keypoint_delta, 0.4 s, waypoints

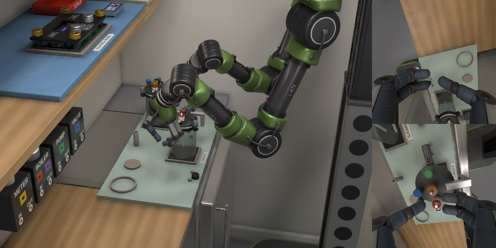R -7 898 1719, -11 99 3, 93 11 -36, 27, tips 0 -23 129, 12 21 131, -12 21 130. L -66 870 1440, 0 100 0, -86 -1 52, 13, tips 0 16 129, 12 -15 131, -12 -15 130. Base. Camera 1117, 0 49 87, 100 0 0

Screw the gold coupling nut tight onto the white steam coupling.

R532576654536510496521493456t500499500i500500500m500501500 L500500501496500502504500497t500500500i500500500m500500500 B500500500
